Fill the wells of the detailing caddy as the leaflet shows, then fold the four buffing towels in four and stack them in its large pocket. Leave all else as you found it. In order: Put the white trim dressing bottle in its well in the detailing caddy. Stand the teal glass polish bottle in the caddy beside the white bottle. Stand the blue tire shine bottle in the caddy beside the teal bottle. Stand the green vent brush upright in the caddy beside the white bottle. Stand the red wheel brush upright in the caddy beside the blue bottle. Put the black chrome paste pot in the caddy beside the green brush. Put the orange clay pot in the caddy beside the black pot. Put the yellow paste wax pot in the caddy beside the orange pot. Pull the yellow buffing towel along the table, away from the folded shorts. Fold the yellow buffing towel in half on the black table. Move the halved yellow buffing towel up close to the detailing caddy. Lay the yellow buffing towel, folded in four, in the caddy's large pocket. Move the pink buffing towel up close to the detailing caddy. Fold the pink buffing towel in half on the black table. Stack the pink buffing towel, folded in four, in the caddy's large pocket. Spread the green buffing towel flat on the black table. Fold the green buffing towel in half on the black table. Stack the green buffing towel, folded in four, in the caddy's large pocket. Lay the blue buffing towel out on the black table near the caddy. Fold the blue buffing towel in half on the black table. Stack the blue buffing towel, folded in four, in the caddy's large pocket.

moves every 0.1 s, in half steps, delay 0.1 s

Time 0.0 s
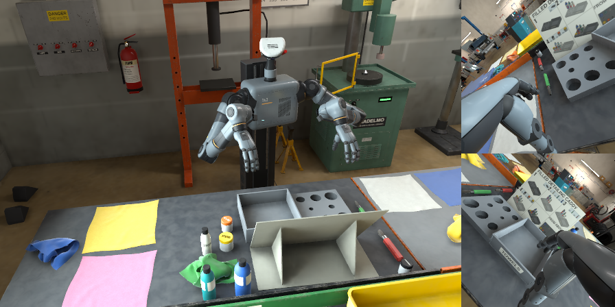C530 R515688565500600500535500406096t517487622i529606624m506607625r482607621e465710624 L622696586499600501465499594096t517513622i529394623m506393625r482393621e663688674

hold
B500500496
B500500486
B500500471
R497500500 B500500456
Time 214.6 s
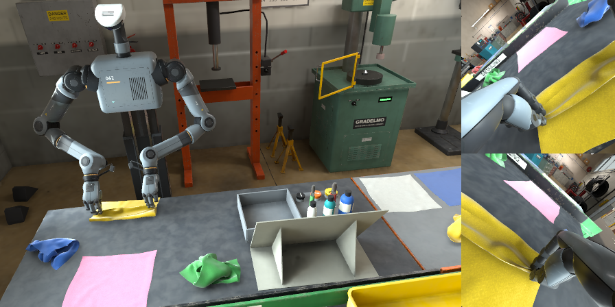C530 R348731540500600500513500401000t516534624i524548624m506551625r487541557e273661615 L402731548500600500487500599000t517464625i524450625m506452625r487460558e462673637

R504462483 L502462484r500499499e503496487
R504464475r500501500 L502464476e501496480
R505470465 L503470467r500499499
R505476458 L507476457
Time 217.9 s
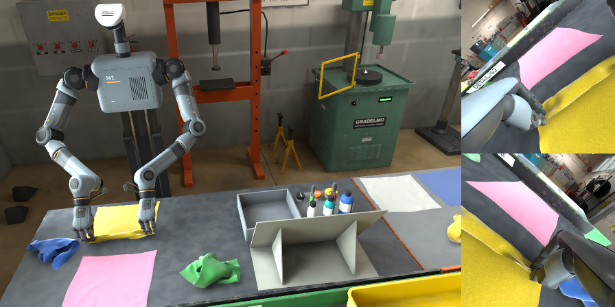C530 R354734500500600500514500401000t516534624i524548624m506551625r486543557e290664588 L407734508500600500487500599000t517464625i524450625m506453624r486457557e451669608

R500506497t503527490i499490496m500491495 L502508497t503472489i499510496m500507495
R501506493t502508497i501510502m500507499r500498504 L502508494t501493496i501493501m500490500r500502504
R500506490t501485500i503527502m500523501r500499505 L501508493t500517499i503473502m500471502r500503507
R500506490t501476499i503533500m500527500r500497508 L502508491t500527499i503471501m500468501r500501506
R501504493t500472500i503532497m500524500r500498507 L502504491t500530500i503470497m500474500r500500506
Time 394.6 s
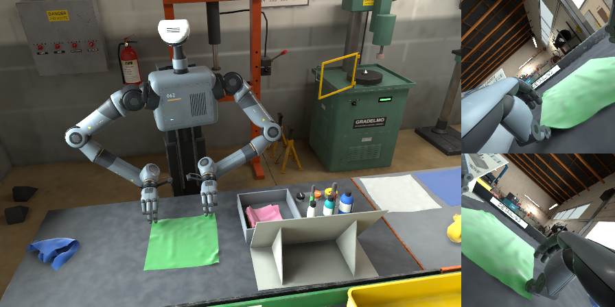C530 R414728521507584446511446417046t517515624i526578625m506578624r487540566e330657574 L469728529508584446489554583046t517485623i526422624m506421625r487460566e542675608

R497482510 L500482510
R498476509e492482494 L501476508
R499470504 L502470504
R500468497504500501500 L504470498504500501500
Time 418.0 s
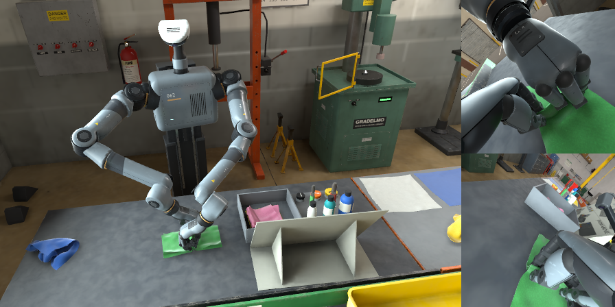C530 R453734509501600500599499514001t516534624i524552625m506552625r487540565e357643534 L455734487500600500599500514000t516464624i524448625m506446625r487460564e509655564

Rr500500497 Lm500513493r500500497
Rr500500497
Rr500500497 Lr500500497
Rr500500497
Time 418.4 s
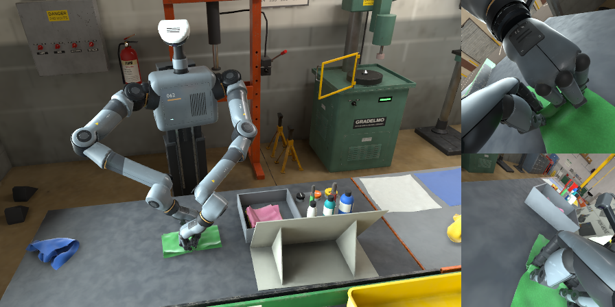C530 R453734509501600500599499514001t516534624i524552625m506551625r487540562e357643534 L455734487500600500599500514000t517464624i524448625m506446625r487460561e509655564

Lr500499497
Rr500501497
Lr500499498
R500504500 L503504500r500499499
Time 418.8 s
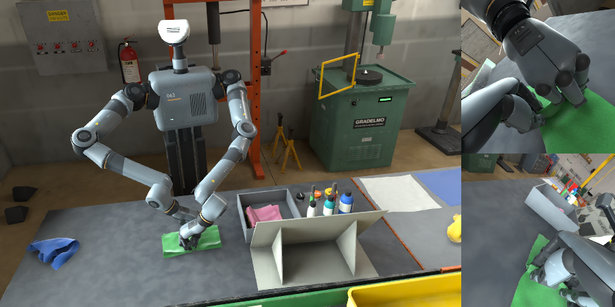C530 R453734509501600500599499514001t516534624i524552625m506551625r487541558e357643534 L455734487500600500599500514000t517464624i524448625m506446625r487459558e509655564

R500500500r500501499 L503500500r500499499
R500492500 L501490498r500499499
R499482502r500501499 L500480500
R499474502 L500474503
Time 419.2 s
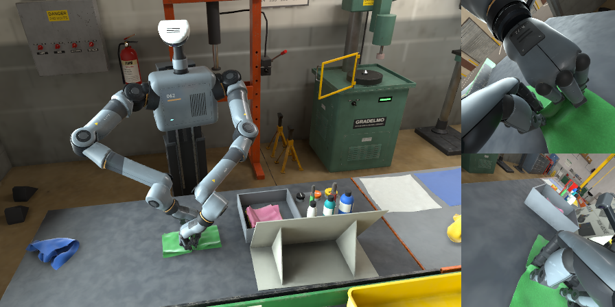C530 R453733509500600500599499514001t516534624i524552625m506551625r487542557e357643534 L456733486500600500599500514000t517464624i524448625m506446625r486458557e511655564

R499472502 L502472501
R500468503 L502468501
R502464504 L502466501e524482499
R502460504 L502460504
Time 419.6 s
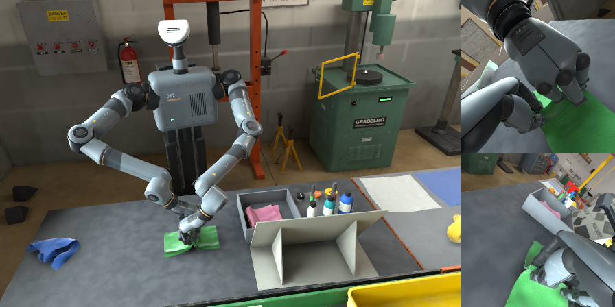C530 R453726509501600500599499514001t516534624i524552625m506551625r486542556e355640534 L456726487500600500599500514000t517464624i524448625m506446625r486457556e515653564

R502456507 L503454505
R503452510 L504452508
R504450511 L505450509
R505448509e494470498 L505448509
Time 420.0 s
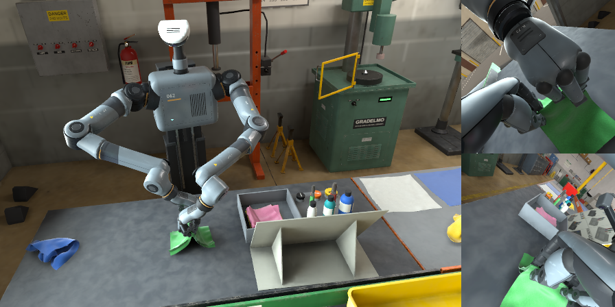C530 R453716511500600500599500514001t516534624i524552625m506551625r486542556e352635534 L456716488500600500599500514000t517464624i524448625m506446625r486457556e521649565

R505448509 L504448508
R504450511502500501500 L504450508
R504454511 L504454508
R502464507 L502466507e516480500
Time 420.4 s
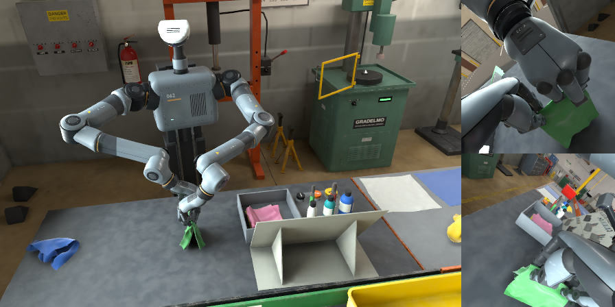C530 R454705513500600500599500514001t516534624i524552625m506551625r486542556e350629534 L457705490500600500599500514000t517464624i524448625m506446625r486457556e527645565

R502478504 L502478504
L502490501
R500498500
hold
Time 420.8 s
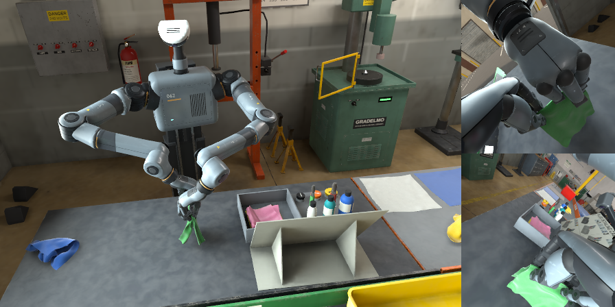C530 R454701513500600500599500514001t516534624i524552625m506551625r486542556e350627534 L458701491500600500599500514000t517464624i524448625m506446625r486457556e530642565

hold
hold
hold
hold
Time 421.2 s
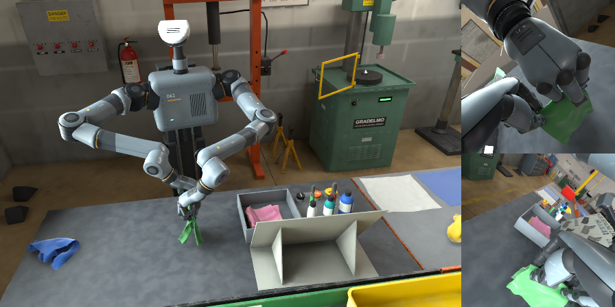C530 R454701513500600500599500514001t516534624i524552625m506551625r486542556e350627534 L458701491500600500599500514000t517464624i524448625m506446625r486457556e530642565

R500500503
hold
hold
hold
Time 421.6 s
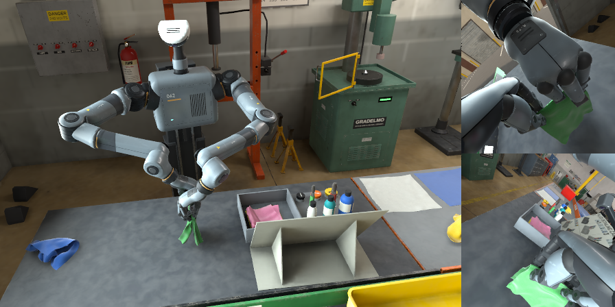C530 R454701514500600500599500514001t516534624i524552625m506551625r486542556e350627534 L458701491500600500599500514000t517463624i524448625m506446625r486457556e530642565

hold
R500498500
hold
hold
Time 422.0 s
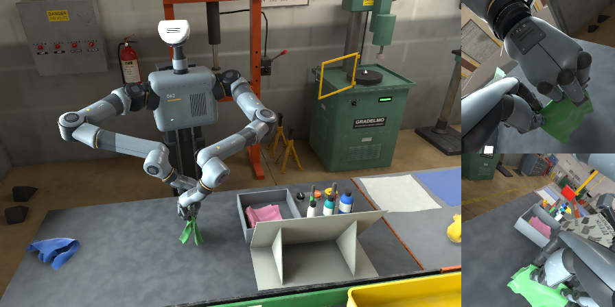C530 R454701514500600500599500514001t516534624i524552625m506551625r486542556e350627534 L458701491500600500599500514000t517464624i524448625m506446625r486457556e530642565

hold
hold
hold
hold
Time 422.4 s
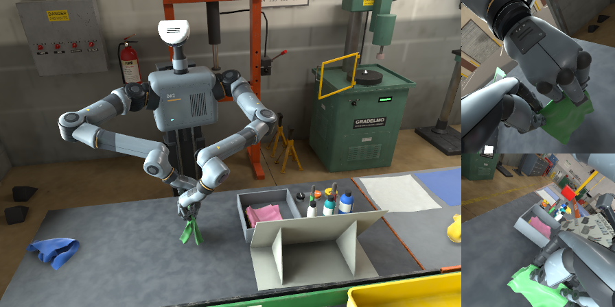C530 R454700514500600500599500514001t516534624i524552625m506551625r486542556e350627534 L458701491500600500599500514000t517464624i524448625m506446625r486457556e530642565

hold
hold
R506494505 L505494504
R511486512 L512484510
R521472519 L522472517
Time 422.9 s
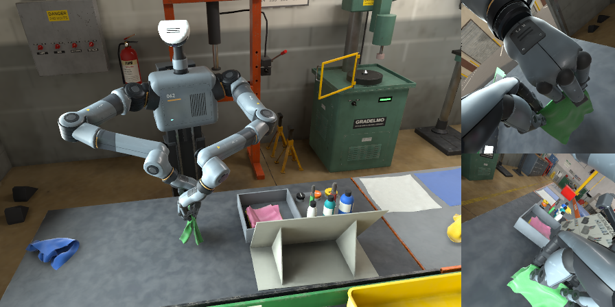C530 R455700514500600500599500514001t516534624i524552625m506551625r486542556e350627534 L458700491500600500599500514000t517464624i524448625m506446625r486457556e530642566

R528462525 L530462524
R535456530 L533458529
R537454530i499483493 L536456532
R537456530 L539456531
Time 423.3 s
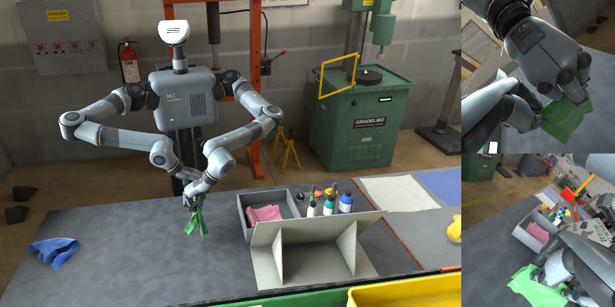C530 R461693519500600500599500514001t516534624i524552625m506551625r486542556e352625533 L464693496500600500599500514000t517463624i524448625m506446625r486457556e538639570

R540458530 L542458528501500498500
R549462529500500497500t504531488m500487493e533492481 L548462526
R555468524 L555468524500502497500
R562476522501500496500 L562476522501502496500
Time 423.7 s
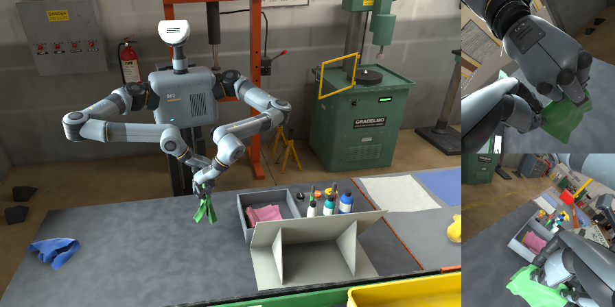C530 R470683525501600500599499514001t516534624i524551625m506551625r486542556e358624529 L473684502500600500599500514000t517463624i524448625m506446625r486457556e547636576

R567484518502500494500t504531487 L569486519e532480531
R571492513502500494500m500486492 L573494515504500495500
R572498512499500494500 L574498510502500494500
R575500512499500494500 L574500510502500494500
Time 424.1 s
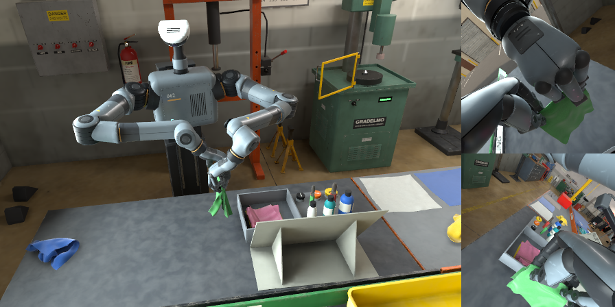C530 R484680529503600501599496514001t516534625i524552625m506551625r486542556e370626524 L488680506503600500599497514000t517464624i524448625m506446625r486457556e554632583

R575500512501500493500 L575500512502500494500
R572502512501500493500 L575500512501500493500
R572502512501500493500e561510495 L574500510501500493500
R574500510501500493500 L574500510502500494500
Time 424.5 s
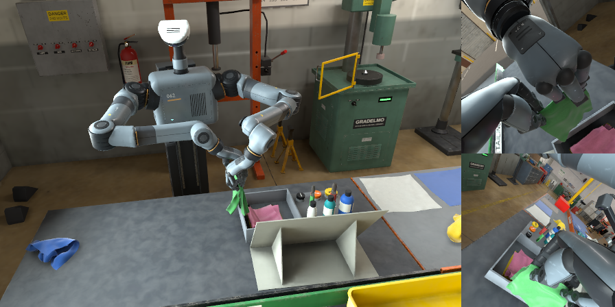C530 R501680531507600502599493514001t516534625i524552625m506551625r486542556e384630521 L504680508508600501599492514000t517464624i524448625m506446625r486457556e559630590

R571502511501500493500 L572500509502500494500
R568506511500500490500 L568504511502500491500
R565508508502500488500 L564508510502500488500e509488515
R558512508502500488500 L559512509502500488500e507488511
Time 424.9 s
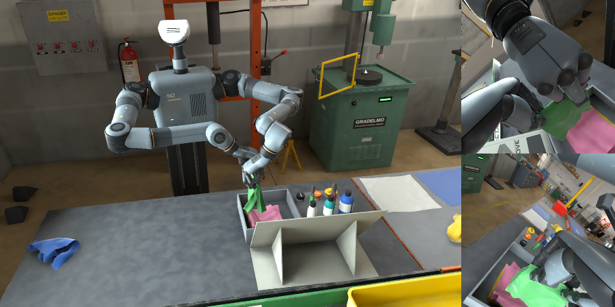C530 R517680533512599502598487514001t516534624i524552625m506551625r486542556e398633521 L520680510513599502598487514000t517464624i524448625m506446625r486457556e562628595

R553514507500500487500 L556512507502500488500e505492509
R549518506501502486500 L551514507502500488500e503496505
R546518506501502486500 L546518506503500487500
R543520507501500486500 L542520505503500487500
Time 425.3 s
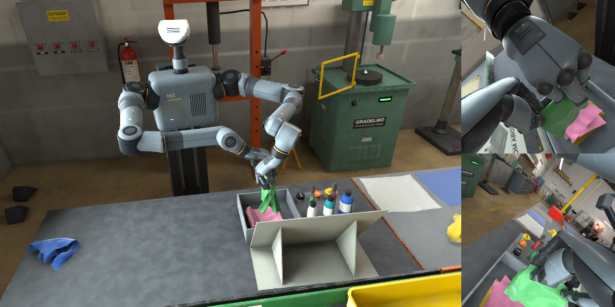C530 R529683535521598504597479513001t516534624i524552625m506552625r486542556e406637523 L532683512521598503597479514000t517464624i524448625m506446625r486457556e563626597

R540520504501500486500 L539518506501500486500
R539520506501500486500 L541518507501500486500
R539522506501500486500i499482492 L541518507503500487500
R539522506501500486500 L539518506503500487500
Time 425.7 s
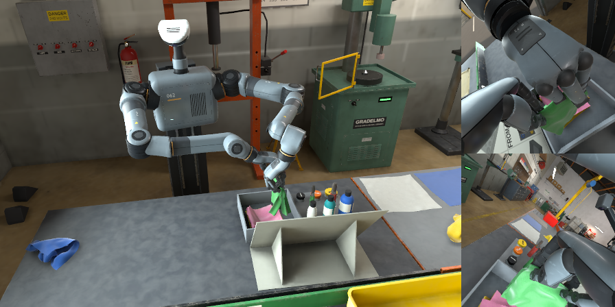C530 R539687536530595505594469513001t516535624i524552625m506552625r486542556e412643527 L542688513531595504594469513000t517464624i524448625m506446625r486457556e564627598

R536520503501500486500 L536516503500500487500
R526516503500500490500 L526512503500500490500
R516510502501500493500 L516508502501500493500
L507504501
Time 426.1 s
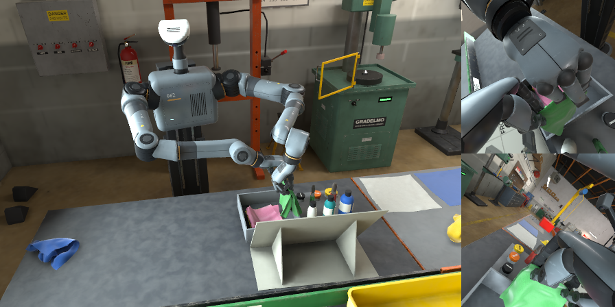C530 R547691537538592506591461513001t516535624i524553626m506552625r486542556e417648530 L550691514539592505591461513000t517464624i524448625m506446625r486457556e564627599

R500502500 L502500501
hold
hold
hold
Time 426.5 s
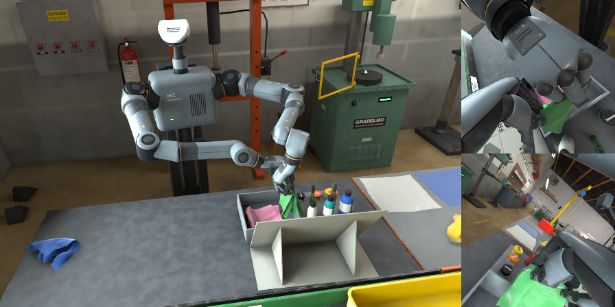C530 R548691538540591506590459513001t516535624i524553626m506552625r486542556e418649531 L551691515540591505591459513000t517464624i524448625m506446625r486457556e564627599

hold
hold
hold
hold
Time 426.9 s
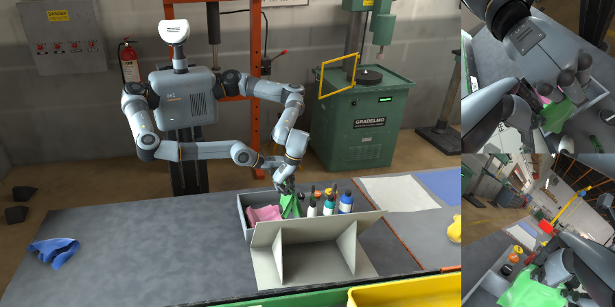C530 R548691538540591506590459513001t516535624i524553626m506552625r486542556e418649531 L551691515540591505591460513000t517464624i524448625m506446625r486457556e564627599

hold
hold
R498504499 L498502499
R497510500 L496508499501500498500
R494518501500502497500 L496516499
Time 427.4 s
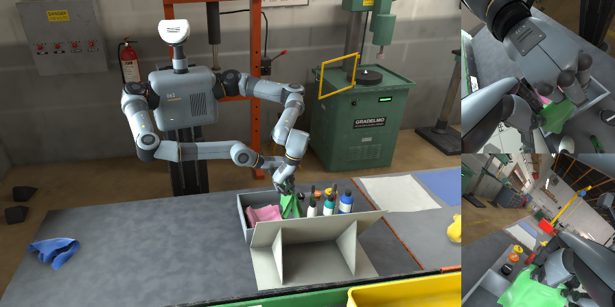C530 R548692537540591506590459513001t516535624i524553626m506552625r486542556e418649531 L551692514540591505590459513000t517464624i524448625m506446625r486457556e564627599

R493522499 L493522499500500497500
R491524498501500496500 L490526497501500496500
R487526497 L487526497
R483524496500500497500 L483524496500502497500
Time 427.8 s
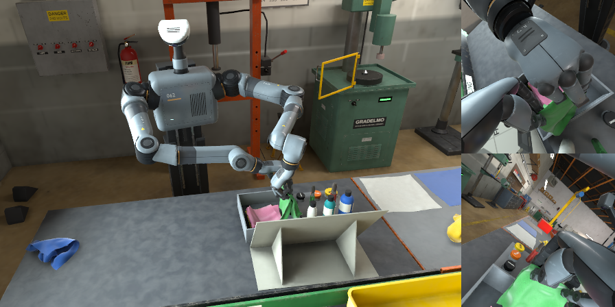C530 R546697537542590506590457512001t516535624i524553626m506552625r486542556e416652532 L549697514542590506590457512000t517464624i524448625m506446624r486457556e563629598

R480522497 L480520497
R475516496 L474516497
R473512496 L473512496e496500492
R471512498 L473512496
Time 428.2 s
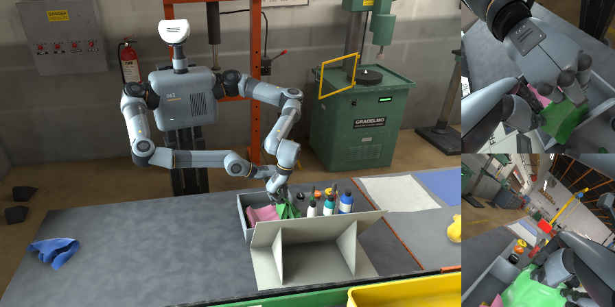C530 R542701536543590506589456512001t516535624i524553626m506552625r486542556e412655532 L544701514543590506589456512000t517464624i524448625m506446624r486457556e562632596

R473514496 L473510496
R474514497 L473514496
R474514497500500503500 L473516496500500503500
R473516496 L474516497499500504500
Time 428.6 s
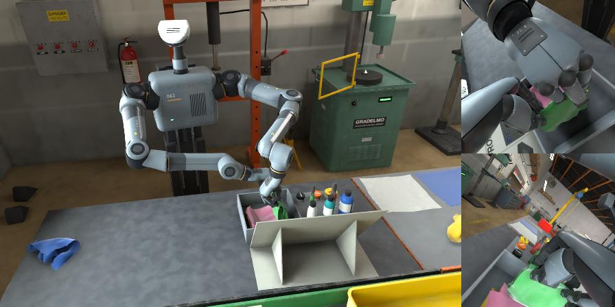C530 R536704536543590506589456512001t516535624i524553626m506552625r486542556e406657532 L538704513543590506589457512000t517464624i524448625m506446624r486457556e561632594

R471518498499498504500 L473516496499500504500
R473518496499498504500 L473518496499500504500
R473518496499500504500 L473518496499500504500
R473520496501500506500 L473518496499500504500
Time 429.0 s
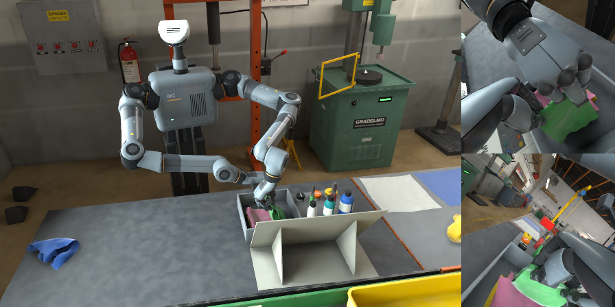C530 R530708535540591506590459513001t516535624i524553626m506552625r486542556e401657531 L532708512540591506591460512000t517464624i524448625m506446624r486457556e559635592

R474518497501500506500 L474518497499500504500
R476518498499500507500 L477520497499500507500
R477520497498500509500 L477520497498500509500
R480520497498500509500 L480520497498500509500
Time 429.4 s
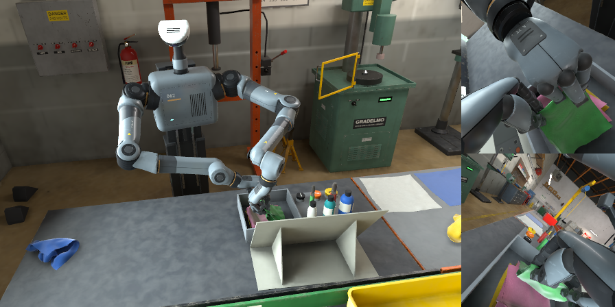C530 R524712534536593505592464513001t516535624i524553626m506552625r486542556e397657530 L527712511536593505592464512000t517464624i524448625m506446624r486457556e558638591

R481522498498500509500 L484522498498500509500
R483524499500500510500 L484522498497500510500
R484522498498500512500 L483522499498500512500
R484520498498500512500 L484520498498500512500
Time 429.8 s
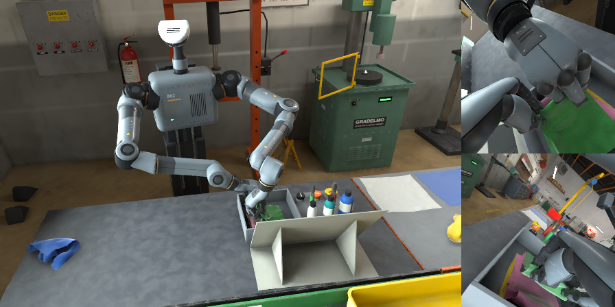C530 R519717533529596504595471513001t516535624i524553626m506552625r486542556e396657530 L522717510529596504595471513000t517464624i524448625m506446625r486457556e557641591

R486520499500500510500e501492496 L484520498498500509500
R488514498499500507500e502492497 L488516498499500507500
R493508499499500504500e501496498 L494508498499500504500
R497504500 L497504500
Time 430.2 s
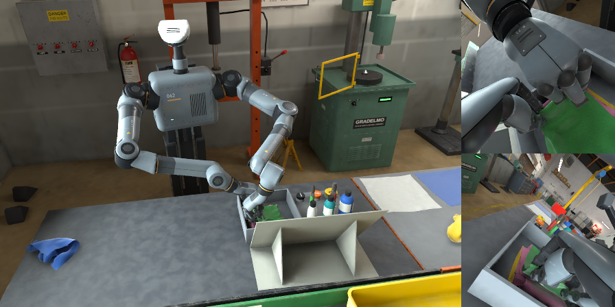C530 R516721533523597504596477513001t516535624i524553626m506552625r486542556e396655529 L520721510523597503596477513000t517464624i524448625m506446625r486457556e555644590

hold
L500500500
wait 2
Ri499482492m500487492 L498498499t504471488i499515494
R497498500t503521492i499490496m500494495r500499502 L497496500t502480492i499508497m500506496r500501502
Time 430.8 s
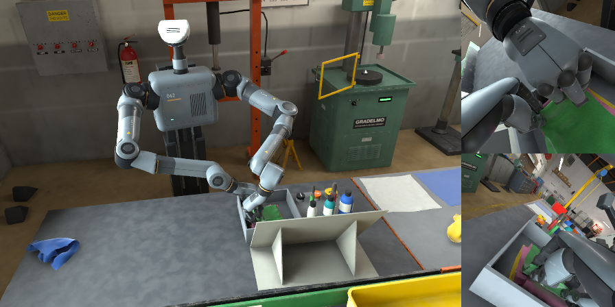C530 R516721533522597504596477514001t516535624i524553626m506552625r486542556e397655529 L519722510522597503596477513000t517464624i524448625m506446625r486457556e555645591

R496496499t501503498i501506500m500508499r500498506 L497496500t501499497i501493499m500493499r500501505
R496494499t501490499i501515500m500517499r500499507 L497494500t500511499i501489499m500485500r500503507
R496492499t501487500i502517499m500517500r500500507 L496492499t500515500i502482500m500484501r500502507
R493490499499500502500t500486500i501515498m500513500r500500505 L496490499500500503500t500515501i501485500m500488501r500500506
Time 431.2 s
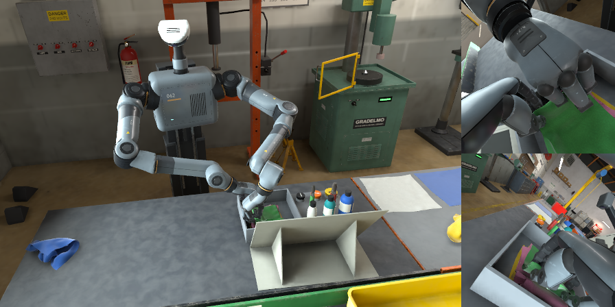C530 R515720533522597504596477514012t517533623i525561626m506562624r487541562e396655529 L518721510522597503596477513012t517467623i525441624m506437624r487460562e555645590

R493482499499500504500t500493500i501506499m500505500 L493482499499500504500t500507500i501492500m500494500r500500504
R493474499499500504500t500498500m500501500r500499502 L490476500499500504500t500501500m500496500
R493470499498500506500 L490472500499500504500m500497500
R493470499499500507500 L493470499499500507500m500500501
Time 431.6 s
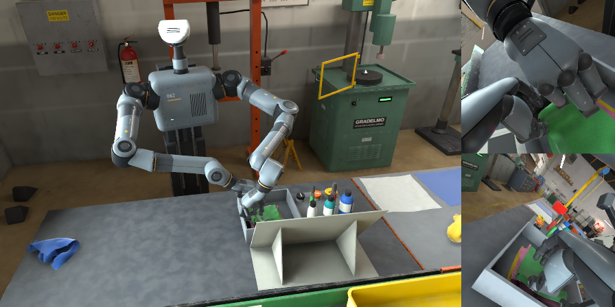C530 R514716533520598503597480514031t517523623i526571624m506571624r487540567e395653528 L517716510520598502597480514031t517477623i526430624m506429624r487460567e556644591

R493466499499500507500m500499500 L493466499498500509500m500501500e507484501
R493460499498500509500 L493460499498500509500
R492454501500500510500 L491454498500500510500
R490448500500500510500 L490452500500500510500
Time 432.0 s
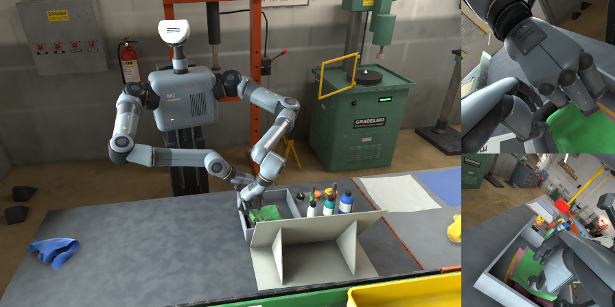C530 R512708532514599502598486514030t517523624i526571624m506570624r487540567e394647525 L515708509513599501598487514031t517477623i526430624m506429624r487460567e558641592

R491454498500500510500 L492456501500500510500
R494466501498500509500 L494464501499500507500
R497480500 L497482500
L498494499
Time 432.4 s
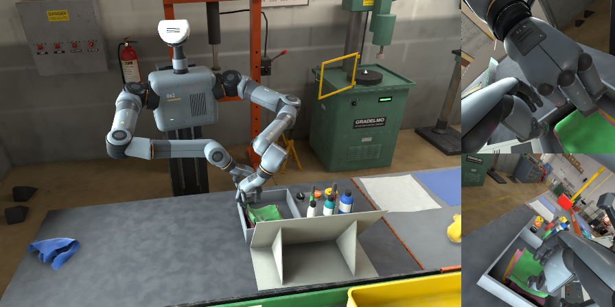C530 R510700532507600501599493514030t517523624i526571624m506570624r487540567e394640523 L513700509507600501599493514031t517477623i526430624m506430624r487460567e559638593

hold
hold
B500500499
R500500500 B500500491
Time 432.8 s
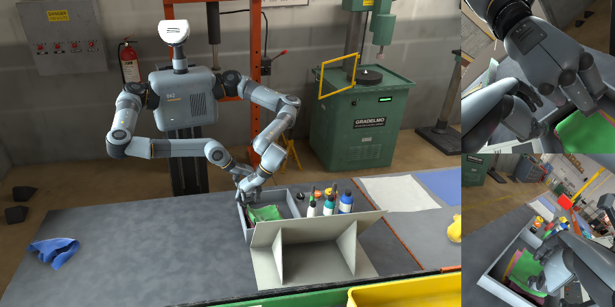C530 R510699532507600501599493514030t517523624i526571624m506570624r487540567e394640523 L513699509507600501599493514031t517477623i526430624m506430624r487460567e559638593

B500500476
B500500459
R495500496 L494500498500502500500 B500500445
L493500497 B500500436
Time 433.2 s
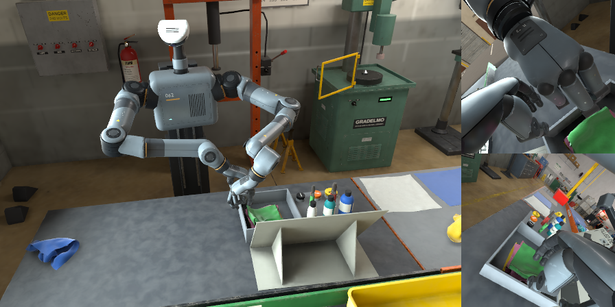C530 R502699526507600500600493505030t517523624i526571624m506570624r487540567e388640526 L503699503507600500600493505031t517477623i526430624m506430624r487460567e556638585

R496500499 B500500432
B500500431
R500498503 B500500434
B500500442
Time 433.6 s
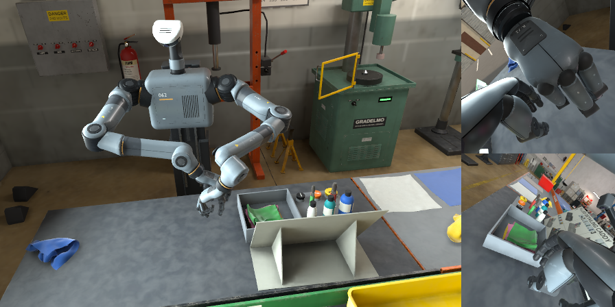C530 R479699515507600499599493485030t517523624i526571624m506570624r487540567e368640538 L475700492507600499599493484031t517477623i526430624m506430624r487460567e544638562

B500500454
B500500469
R504500501 L504500501 B500500485
L507500501
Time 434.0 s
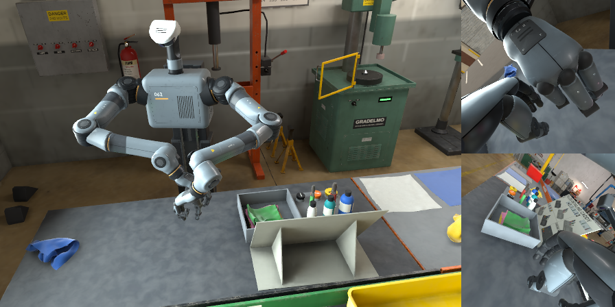C530 R463699511507600498596493473030t517523624i526571624m506570624r487540567e355640549 L457699489507600498596493472031t517476623i526430624m506430624r487460567e533638548

hold
R503500500
L499500502500498500500
hold
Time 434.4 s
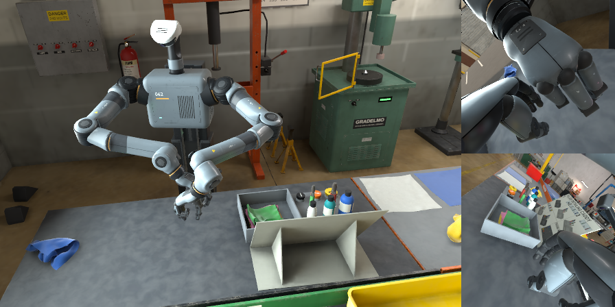C530 R464699511507600498596493473030t517523624i526571624m506570624r487540567e354640549 L458700489507600498596493472031t517476623i526430624m506430624r487460567e533638547

hold
hold
R492500504t500499500i500501500m500502500 Lt500502500i500499500m500499500
R477500507502502501500 L501498498500500503500m500498500
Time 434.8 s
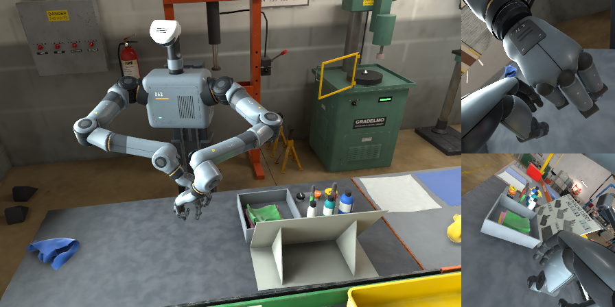C530 R464699511507600498596493473030t517523624i526571624m506570624r487540567e355640549 L458700489507600498596493473031t517477623i526430624m506430624r487460567e533638548

R456498513500504503500 L500498497502500504500
R440496521500504503500t500499500i500501500 L500498497502500504500i500499500m500499500
R430498523502504504500 L500498497501500506500
R427498524503504505500 L500498497501498506500
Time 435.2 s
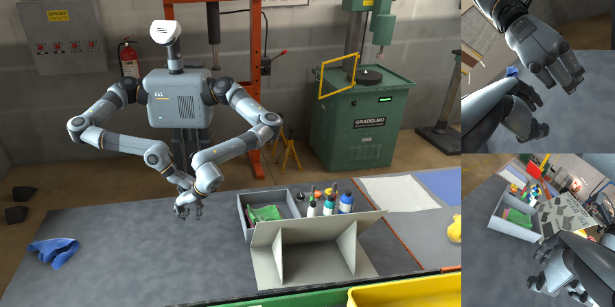C530 R454699515505600498595495470033t517522624i526572624m506572624r487540567e347639553 L458699488504600499596496473034t517478623i526428624m506428624r487460567e533639548

R427498521503506505500 L502498497502498507500
R422498517501508506500 L502496497502500507500
R417500505502514504500e441474545 L500496497502500507500
R413500494502520504500 L497496498501498508500
